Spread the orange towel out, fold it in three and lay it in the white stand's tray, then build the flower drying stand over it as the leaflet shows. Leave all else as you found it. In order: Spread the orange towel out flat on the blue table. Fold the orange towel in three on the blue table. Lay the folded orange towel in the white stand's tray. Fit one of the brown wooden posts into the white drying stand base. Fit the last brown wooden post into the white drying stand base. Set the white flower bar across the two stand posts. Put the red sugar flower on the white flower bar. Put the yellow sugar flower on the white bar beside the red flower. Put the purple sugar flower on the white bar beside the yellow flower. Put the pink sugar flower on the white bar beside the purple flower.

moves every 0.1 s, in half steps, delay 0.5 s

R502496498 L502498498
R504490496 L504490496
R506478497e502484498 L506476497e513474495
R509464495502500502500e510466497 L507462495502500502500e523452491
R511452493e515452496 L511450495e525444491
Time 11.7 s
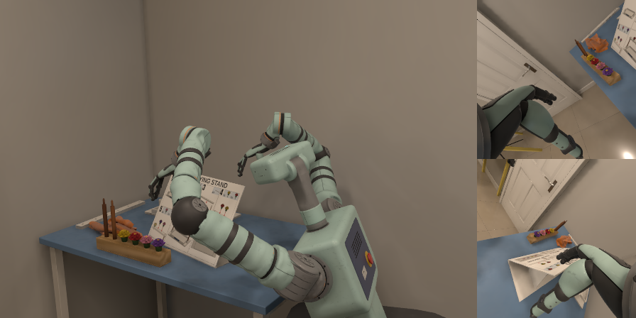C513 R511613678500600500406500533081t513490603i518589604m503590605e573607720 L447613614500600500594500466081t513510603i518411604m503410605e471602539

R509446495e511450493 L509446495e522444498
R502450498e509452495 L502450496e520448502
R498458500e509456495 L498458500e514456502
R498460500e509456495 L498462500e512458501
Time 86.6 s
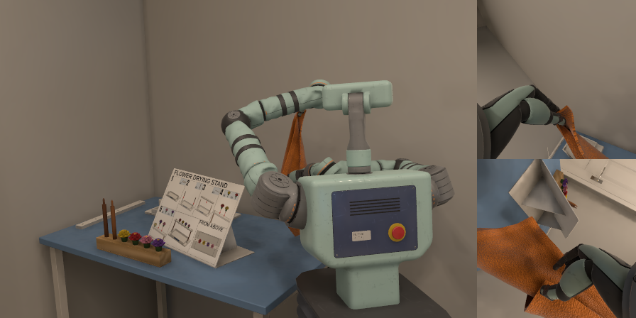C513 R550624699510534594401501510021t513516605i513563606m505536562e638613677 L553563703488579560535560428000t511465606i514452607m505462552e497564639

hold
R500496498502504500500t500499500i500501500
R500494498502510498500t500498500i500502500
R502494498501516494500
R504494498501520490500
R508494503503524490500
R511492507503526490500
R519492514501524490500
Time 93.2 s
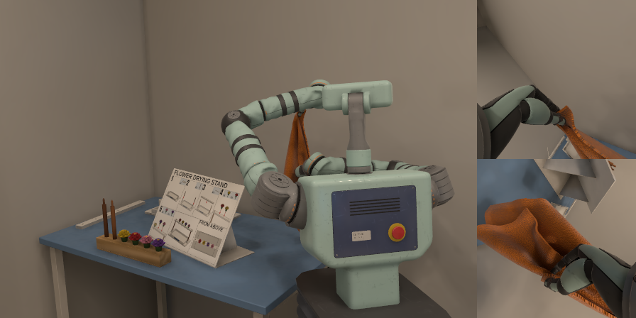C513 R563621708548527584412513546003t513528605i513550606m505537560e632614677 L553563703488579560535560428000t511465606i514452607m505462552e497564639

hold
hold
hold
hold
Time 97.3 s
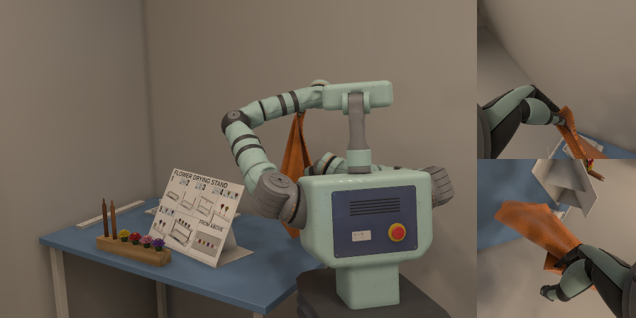C513 R569619696544528585410512542023t513515605i512564606m505537562e635620677 L553563703488579560535560428000t511465606i514452607m505462552e497564639

hold
hold
hold
hold
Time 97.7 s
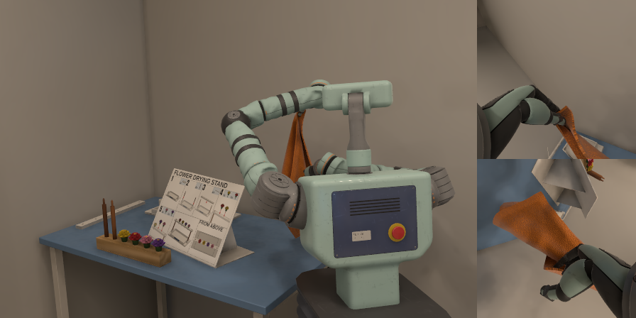C513 R569619696544528585410512542023t513515605i512564606m505537562e634620676 L553563703488579560535560428000t511465606i514452607m505462552e497564639

hold
hold
hold
hold
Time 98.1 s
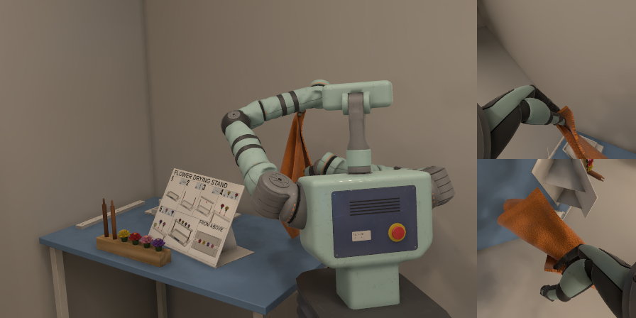C513 R569619696544528585410512542023t513515605i512564606m505537562e634620676 L553563703488579560535560428000t511465606i514452607m505462552e497564639

hold
hold
hold
hold
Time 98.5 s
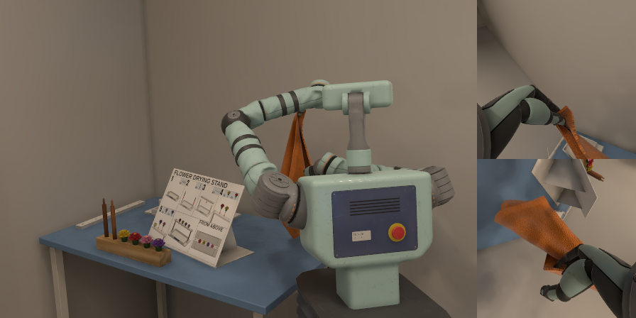C513 R569619696544528585410512542023t513515605i512564606m505537562e634620676 L553563703488579560535560428000t511465606i514452607m505462552e497564639

hold
hold
hold
hold
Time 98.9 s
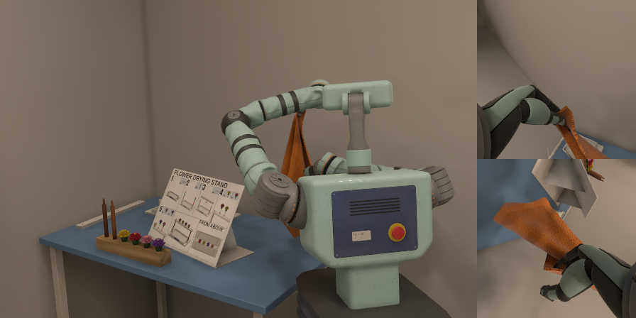C513 R569619696544528585410512542023t513515605i512564606m505537562e634620676 L553563703488579560535560428000t511465606i514452607m505462552e497564639

hold
hold
hold
hold
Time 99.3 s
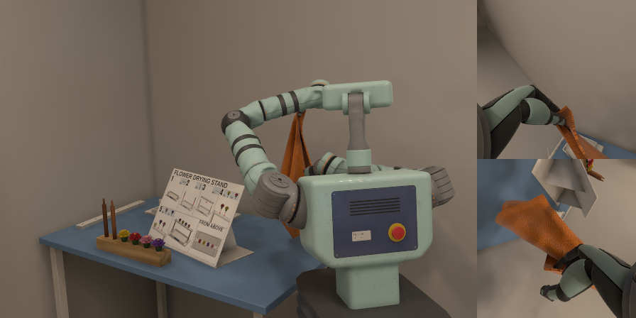C513 R569619696544528585410512542023t513515605i512564606m505537562e634620676 L553563703488579560535560428000t511465606i514452607m505462552e497564639

hold
hold
hold
hold
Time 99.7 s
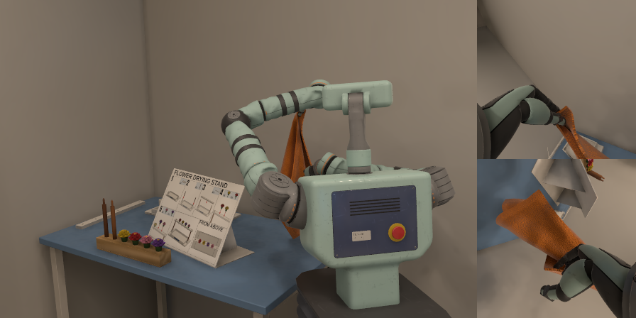C513 R569619696544528585410512542023t513515605i512564606m505537562e634620676 L553563703488579560535560428000t511465606i514452607m505462552e497564639

hold
hold
hold
hold
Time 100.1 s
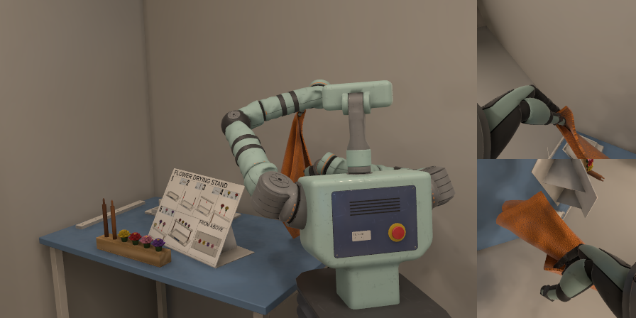C513 R569619696544528585410512542023t513515605i512564606m505537562e634620676 L553563703488579560535560428000t511465606i514452607m505462552e497564639

hold
hold
hold
hold
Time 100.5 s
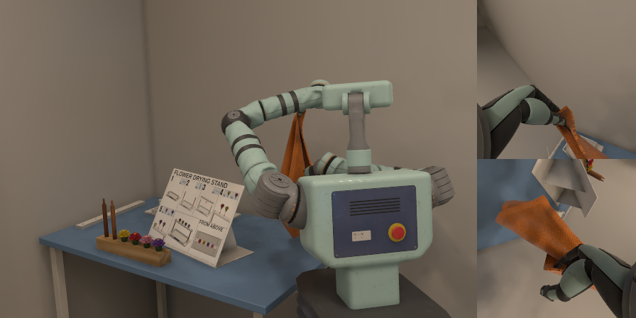C513 R569619696544528585410512542023t513515605i512564606m505537562e634620676 L553563703488579560535560428000t511465606i514452607m505462552e497564639

hold
hold
hold
hold
hold
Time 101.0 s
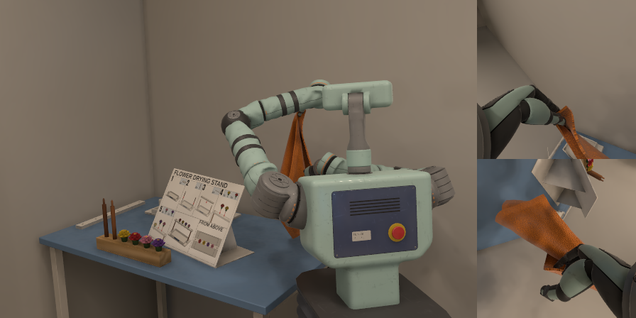C513 R569619696544528585410512542023t513515605i512564606m505537562e634620676 L553563703488579560535560428000t511465606i514452607m505462552e497564639

hold
hold
hold
hold
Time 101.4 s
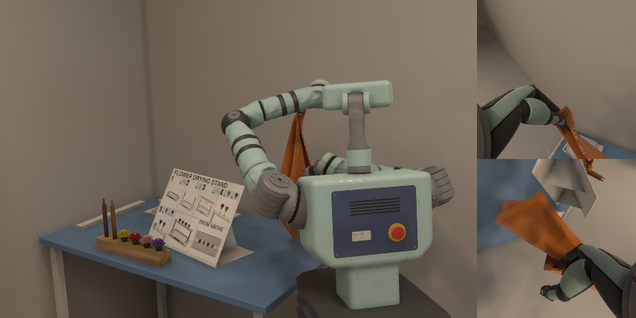C513 R569619696544528585410512542023t513515605i512564606m505537562e634620676 L553563703488579560535560428000t511465606i514452607m505462552e497564639

hold
hold
hold
hold
hold
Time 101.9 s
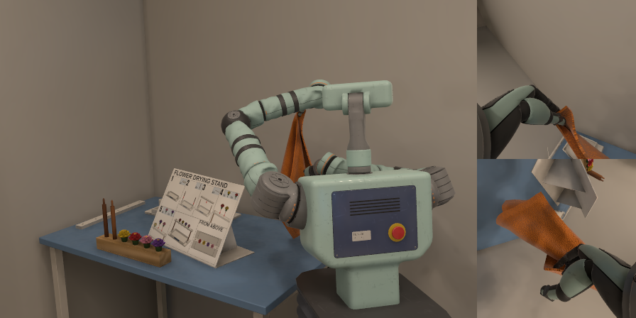C513 R569619696544528585410512542023t513515605i512564606m505537562e634620676 L553563703488579560535560428000t511465606i514452607m505462552e497564639

hold
hold
R498498500t500502500i500497500
R498498504t500507499i501493499
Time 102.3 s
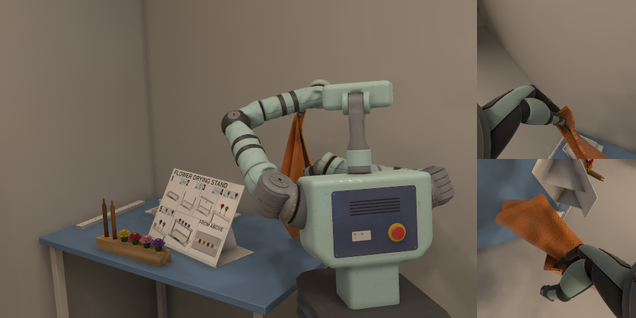C513 R569619696544528585410512542023t513515605i512564606m505537562e634620676 L553563703488579560535560428000t511465606i514452607m505462552e497564639

R497498510t500503500i500496500
R495498511t500503499i500495499
R495498511t501508498i501491498m500500498
R497498510t500503500i500495500m500500501
R497498506t500502501m500500501
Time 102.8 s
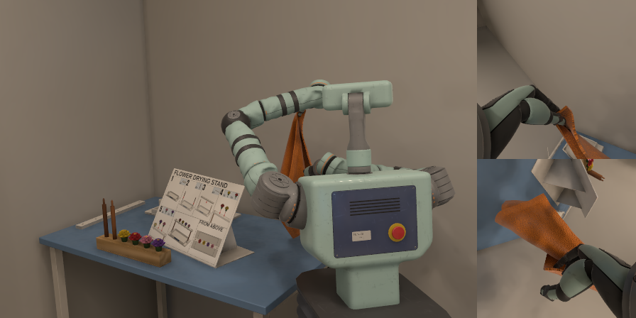C513 R568619696544528585410512542020t513517605i513562606m505537562e635619677 L553563703488579560535560428000t511465606i514452607m505462552e497564639

R496498504t499500501i499499501m500500501
R494498501t499503500i500496500
R494498499t500504500i501495500
R494498499t500504500i501495500
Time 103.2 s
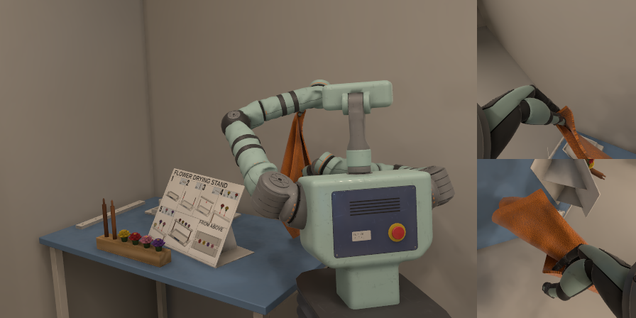C513 R567619700544528585410512542009t513524603i513553604m505537561e635618677 L553563703488579560535560428000t511465606i514452607m505462552e497564639

R496498502t500504500i500495500
R496498500t500504500i500495500
R498496498t500504500i500495500
Rt500504500i501495499
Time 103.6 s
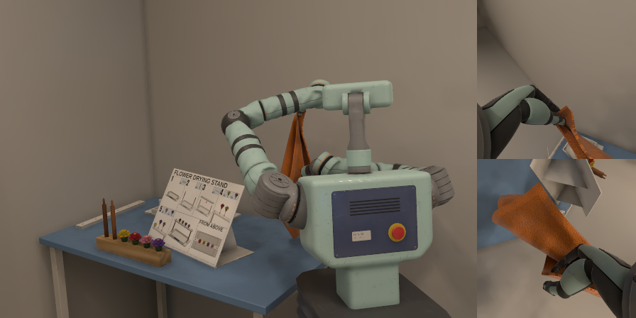C513 R566620701544528585410512542007t513525604i513551605m505537562e634617677 L553563703488579560535560428000t511465606i514452607m505462552e497564639

R500496498t500504500i501495499
Rt500505500i501495499
Rt500505500
Rt500506499i501494498
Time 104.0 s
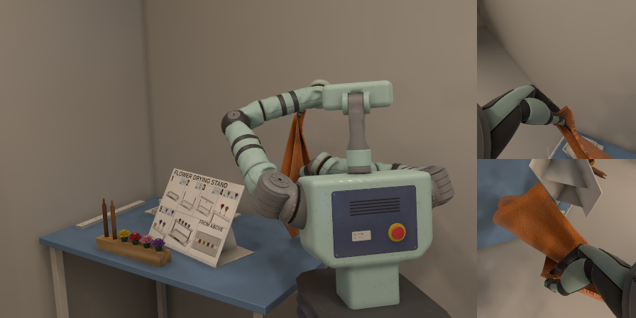C513 R565620701544528585410512542000t513529604i514546606m505537562e634617677 L553563703488579560535560428000t511465606i514452607m505462552e497564639

Rt500508499
Rt500510497i501490497
Rt501517494i503482493m500500497
Rt502522489i504475488
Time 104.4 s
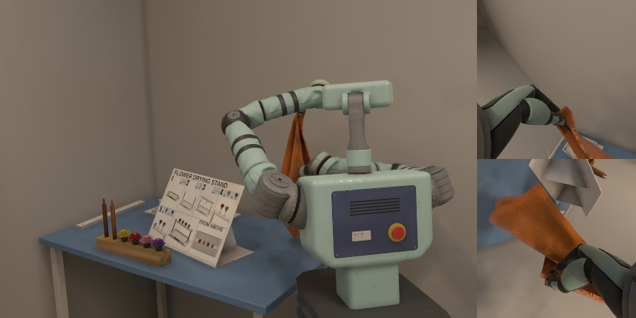C513 R565620701544528585410512542000t513531605i514545606m505537562e634617677 L553563703488579560535560428000t511465606i514452607m505462552e497564639

hold
Rt502523490m500500497
Ri504478489
Rm500500497
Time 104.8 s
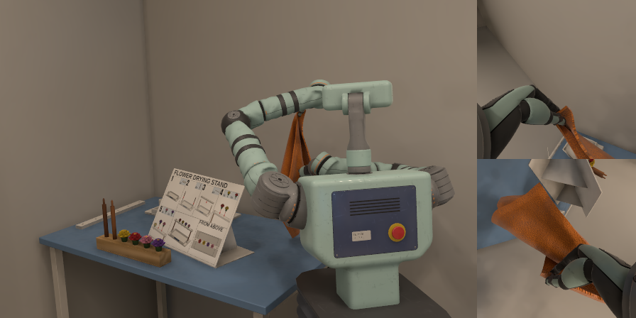C513 R565620701544528585410512542000t513533605i514545606m505537562e634617677 L553563703488579560535560428000t511465606i514452607m505462552e497564639

Rm500500497
hold
Rm500500498
Rm500500498
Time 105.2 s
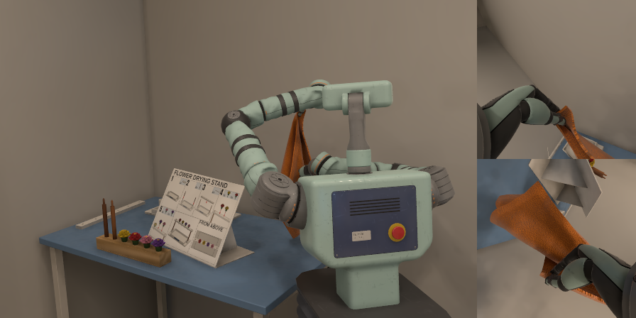C513 R565620701544528585410512542000t513532605i514543606m505537558e634617677 L553563703488579560535560428000t511465606i514452607m505462552e497564639

hold
Rm500501498
hold
hold
hold
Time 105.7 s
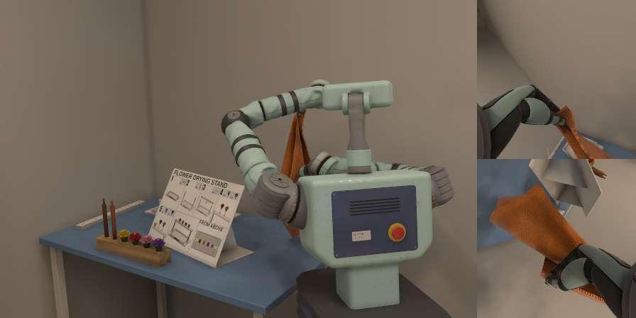C513 R565620701544528585410512542000t513532605i514543605m505537555e634617677 L553563703488579560535560428000t511465606i514452607m505462552e497564639

hold
hold
hold
hold
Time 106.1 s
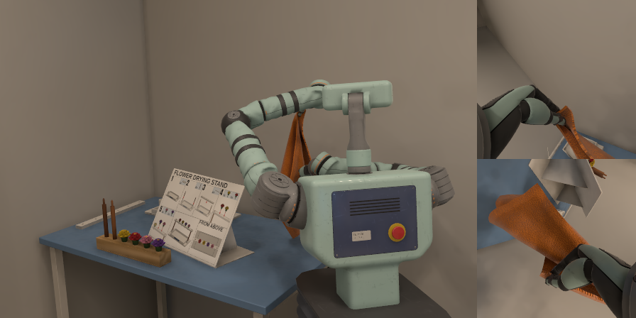C513 R565620701544528585410512542000t513532605i514543605m505538553e634617677 L553563703488579560535560428000t511465606i514452607m505462552e497564639

hold
hold
hold
hold
R502492496496498502500 L498500500502504500500
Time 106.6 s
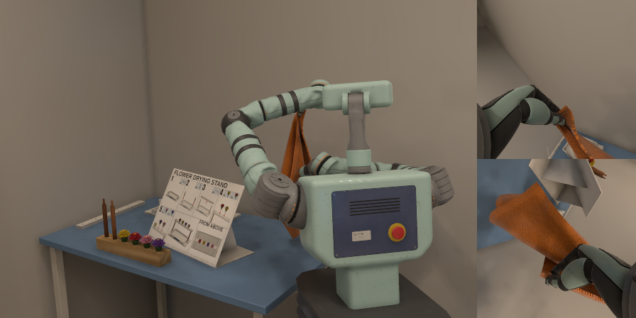C513 R565620701544528585410512542000t513532605i514543605m505538553e634617677 L553563703488579560535560428000t511465606i514452607m505462552e497564639

R507484495491496505500 L494502501502510500500
R511474491485492508500 L489506507504518498500
R513466489481490512500 L487510513504524498500
R515462490478488514500 L485514512504528500500
R517460490476486513500 L484514514506530501500
R519460490474488513500 L484512514506532501500
R519460492476488515500 L484512514506530501500
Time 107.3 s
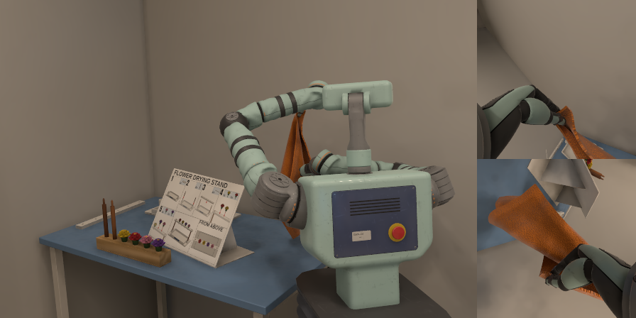C513 R566618701541534585409512539000t513532605i514543605m505538553e637615677 L552564703492578562531561427000t511465606i514452607m505462552e493568640

R519460492476488515500 L484514514506530501500
R519460492476488513500 L486514515506530501500
R517460492476488513500 L486514517506530499500
R517460492476488515500 L486514517506530499500
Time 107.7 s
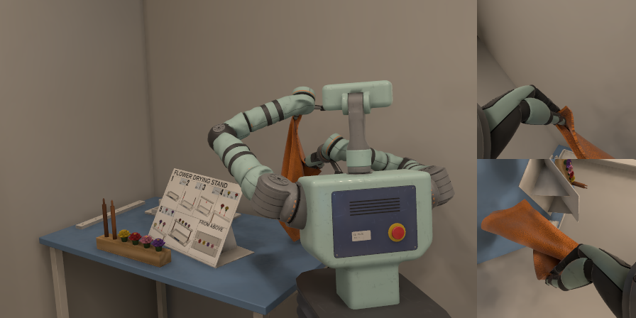C513 R569611699529552581404508528000t513532605i514543605m505538553e644610677 L549568707505576565514564424000t511465606i514452607m505462552e482578639

R519460492476488513500 L486514515506530501500
R519460494476488513500 L488514515506528501500
R519460494478488514500 L490514515506528501500
R519462494478488514500 L490514515506528501500
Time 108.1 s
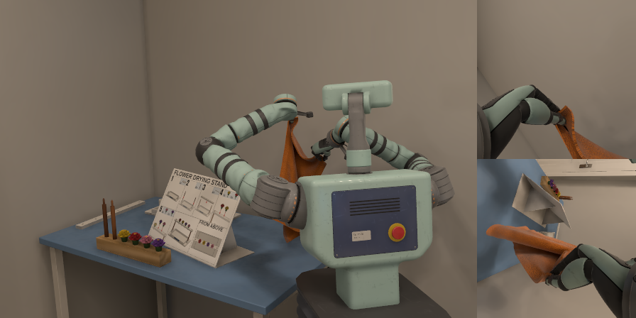C513 R573603697515569571402502518000t513532605i514543605m505538553e651607676 L546571711520573565496567426000t512465606i514452607m505462552e474587636

R519462496478488514500 L490514515506528499500e491512493
R519460496478488514500 L490514515506528501500e492514495
R519460494478488514500 L490514515506528501500e500518502
R519462494479488512500 L490514517506528501500
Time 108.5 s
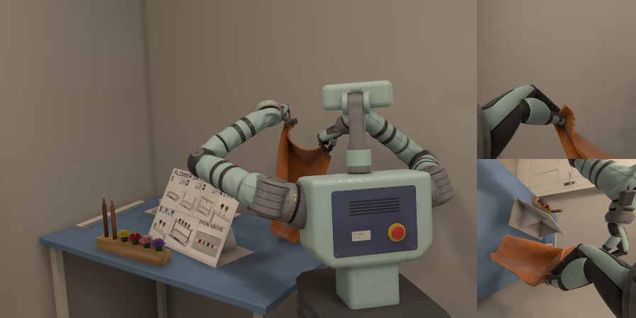C513 R576595696500582558401494509000t513532605i514543605m505538553e655605675 L544575715534571562480570431000t512465606i514452607m505462552e469594634

R519462494479490512500 L490512515506526501500
R517466496481490512500 L490512513506524501500
R512474497485492508500 L495508509504520500500
R508484497489496505500 L498504504502514500500
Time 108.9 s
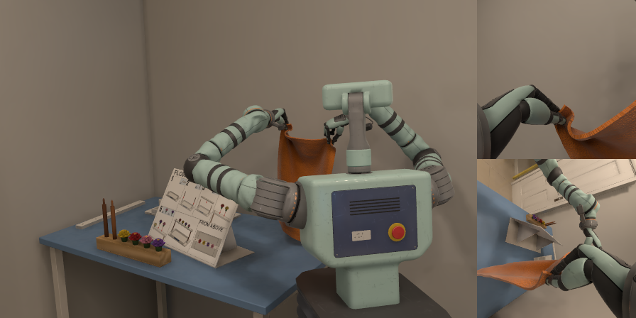C513 R580587695487589543401484502000t513532605i514543605m505538553e658603674 L542579719546569556465572440000t512465606i513452607m505462552e467597632

R504490496496498504500 L500500500502506500500
L500498496
hold
hold
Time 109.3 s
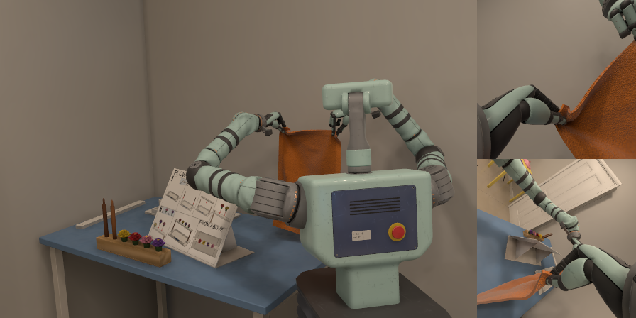C513 R583580694476593527403476497000t513532605i514543605m505538553e660600674 L539582723556567549455574451000t512465606i513452607m505462552e471604636

hold
hold
hold
hold
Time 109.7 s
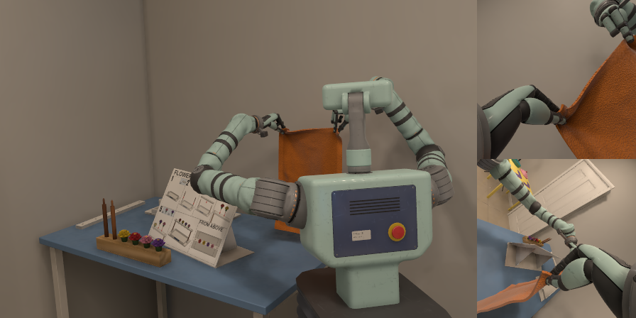C513 R584578693473594523404473496000t513532605i514543605m505538553e660600674 L539583723558566547453575453000t512465606i513452607m505462552e471606637

hold
hold
hold
hold
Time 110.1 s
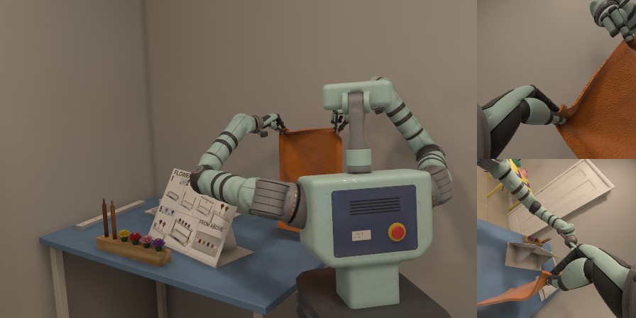C513 R584579694474594523404474496000t513532605i514543605m505538553e660600674 L539583723558566547453575453000t512465606i513452607m505462552e471606637

hold
hold
hold
hold
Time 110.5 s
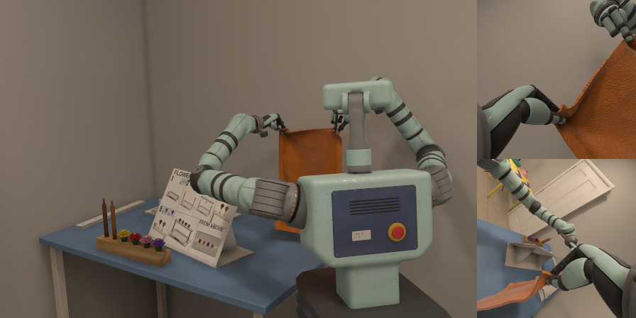C513 R584579693474594523404474496000t513532605i514543605m505538553e660600674 L539583723558566547453575453000t512465606i513452607m505462552e471606637

hold
hold
hold
hold
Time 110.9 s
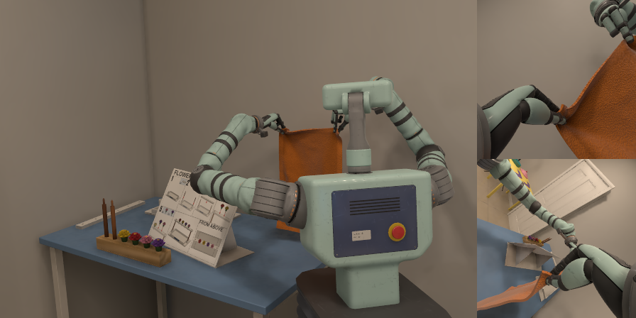C513 R584579693474594523404474496000t513532605i514543605m505538553e660600674 L539583723558566547453575453000t512465606i513452607m505462552e471606637

hold
hold
hold
hold
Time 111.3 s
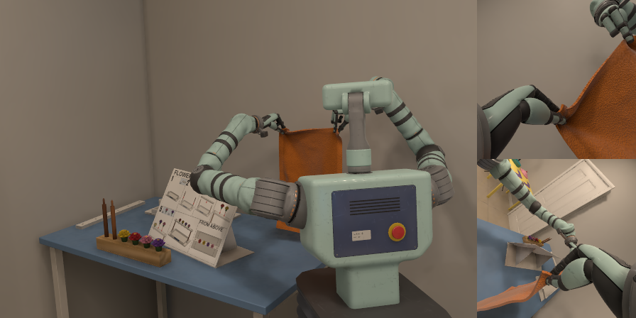C513 R584579693474594523404474496000t513532605i514543605m505538553e660600674 L539583723558566547453575453000t512465606i513452607m505462552e471606637

hold
hold
hold
hold
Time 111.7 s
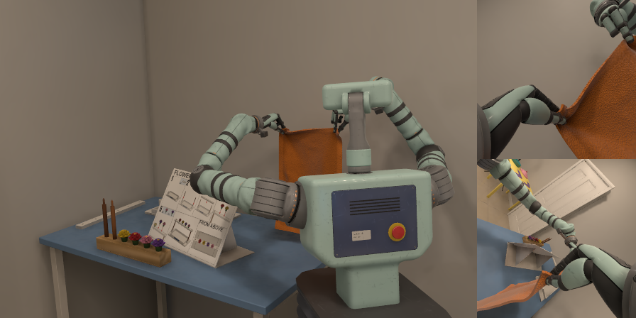C513 R584579693474594523404474496000t513532605i514543605m505538553e660600674 L539583723558566547453575453000t512465606i513452607m505462552e471606637

hold
hold
R500502496 L502504498
R500510496 L502514500
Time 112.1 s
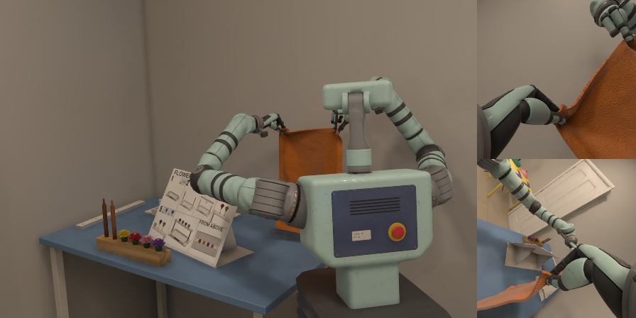C513 R584579693474594523404474496000t513532605i514543605m505538553e660600674 L539583723558566547453575453000t512465606i513452607m505462552e471606637

R500520496 L504528504
R498528496 L505538507
R495530489500498500500e496534502 L502540502500500502500
R490530483500496498500 L495538491
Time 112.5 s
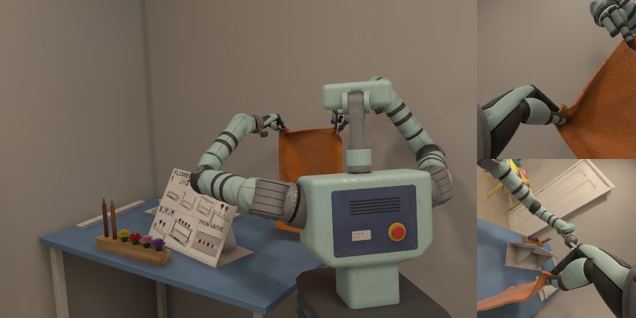C513 R583579693474594523404474496000t513532605i514543605m505538553e660600674 L539583723558566547453575453000t512465606i513452607m505462552e471606637

R481526470500492496500 L483532474498502504500
R473522455500490496500 L473524457497502508500
R466518446500488496500 L468518448497502510500
R462516445500486496500 L464516444495504509500e461498457
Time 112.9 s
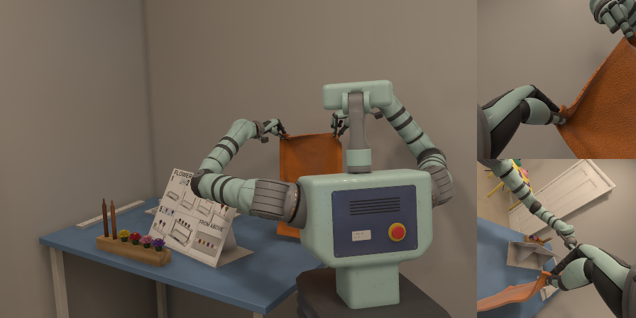C513 R583584693473594523404474496000t513532605i514543605m505538553e661606674 L540590725558566547453575453000t512465606i513452607m505462552e472611637

R464516446500484496500 L462516441493504507500e461496453
R464520446498484496500 L462518443495502508500
R464522446498486496500 L464520444495502509500
R466526446500484496500e463516508 L464524442493504509500
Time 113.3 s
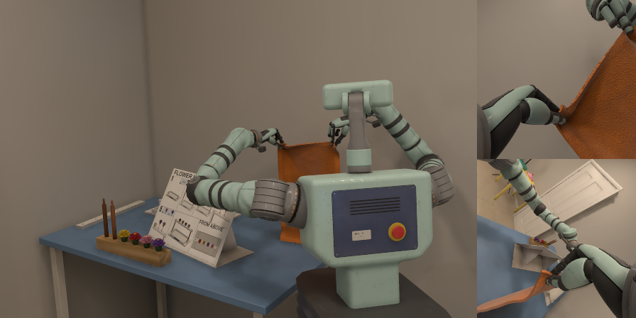C513 R578591686475594522403476490000t513532605i514543605m505538553e658609674 L536598719555569546449572452000t512465606i513452607m505462552e465614630

R466538446501482494500e461528506 L464534444493502509500
R464552446499478494500 L466546446493500511500
R464562444499476494500 L466554446493498511500
R466566444499476494500 L466560446493496511500
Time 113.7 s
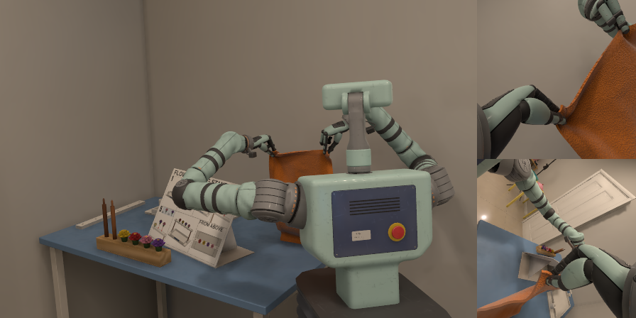C513 R570596674476595519404480479000t513532605i514543605m505538553e652610676 L527603707552574542444567451000t512465606i513452607m505462552e456613618

R466568446499476492500 L468562448493496511500
R464568446499476492500e451554490 L468560448493498511500
R464568446499474494500 L468560448493498511500
R466568446499474494500 L468562448491496511500
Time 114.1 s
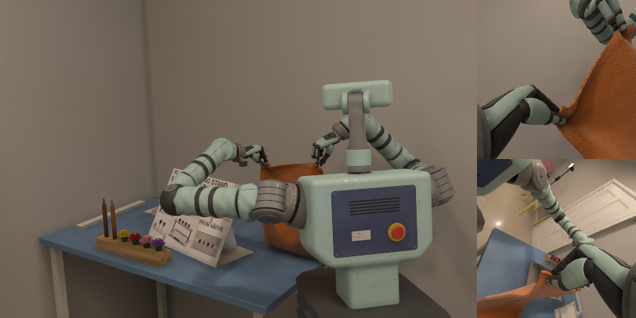C513 R562606662477596516408484465000t512532605i514543605m505538553e644617676 L519612694546580538440560448000t512465606i513452607m505462552e450614604

R466568446499476494500 L470562446491496511500e492484443
R466568446499476494500 L470560446493498511500e494484443
R466568446499476494500 L468560448493498511500e498486449
R466568446501476494500 L468562448493496511500e499486452
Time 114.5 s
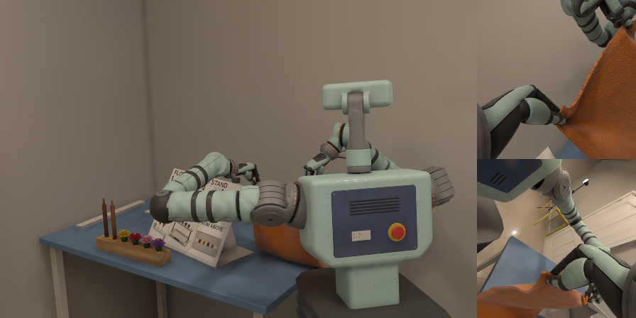C513 R553622650481597511415489449000t512532605i514543605m505538553e634628674 L511627683538585535437552443000t512465606i514452607m505462552e446613590

R466568446501476494500e459532475 L468562448493496511500e501486456
R466566446499476492500e465508488 L468562448491498511500e502486460
R466566446499476494500e463502488 L468560448491496511500
R466566448499476494500 L470560448493496511500
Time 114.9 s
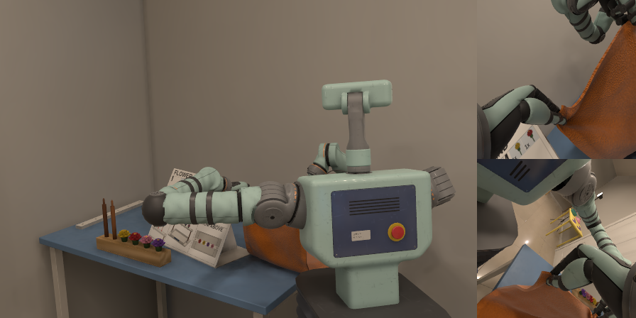C513 R545638638484598507426493433000t512532605i514543605m505538553e624638669 L503641671530590531434544439000t512465606i514452607m505462552e444610577

R467562450499478494500 L471556450493498509500
R469558452500480496500 L473552453493498509500
R473552455500482496500 L475546457493496509500
R474546459498482496500e463508474 L476542461495496509500
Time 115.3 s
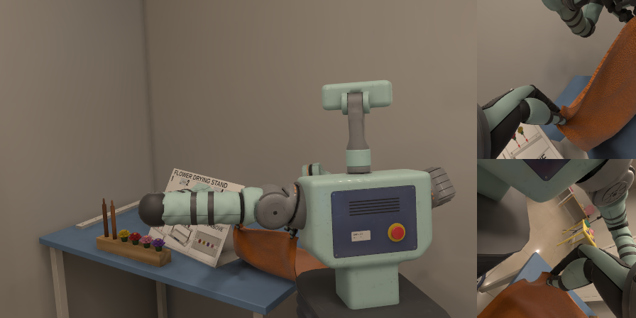C513 R537654626489599504439496420000t511533605i514542605m505538553e615642665 L495656660522594527433535434000t512465606i514452607m505462552e445606567

R476542461498484496500e462490484 L478540461495498508500
R476542461500484496500e461478490 L478540463495498508500
R476542463500484496500e459474489 L480538466495498508500
R480536466498486498500e461476488 L481534468495498508500
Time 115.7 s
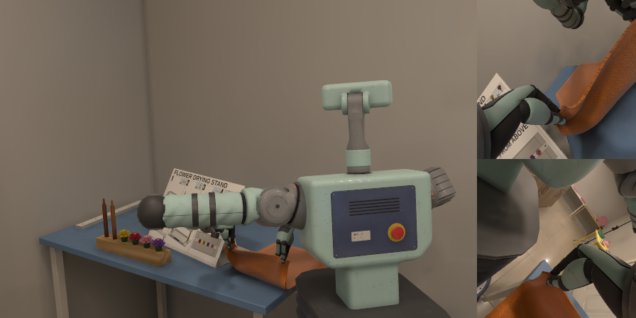C513 R529669615493600502454499411000t511533605i514542605m505538553e605647657 L488669650515596522432527431000t512465606i514452607m505462552e446607559

R485526474500490498500e471482489 L487524474495498506500
R492516483500494500500e479490490 L492514483
R499506492 L497506492498500502500
hold
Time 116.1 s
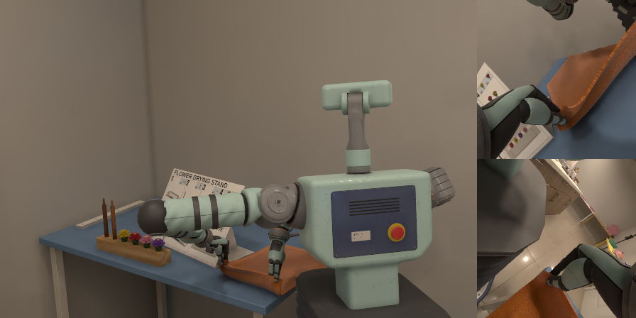C513 R523679606497600501466500406000t511533605i514542605m505538553e596643654 L482679642509598519433520429000t512465606i514452607m505462552e447609554

R502496498500500500500
hold
hold
hold
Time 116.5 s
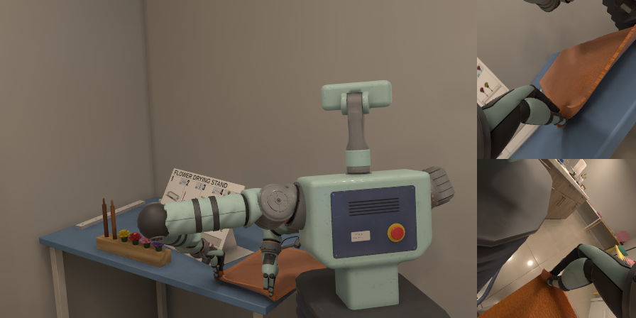C513 R520685601499600500472500404000t511533605i514542605m505538553e592641652 L479685637506598517433517428000t512465606i514452607m505462552e448610552

hold
R502498500 L504496498
R504498502
L504496500
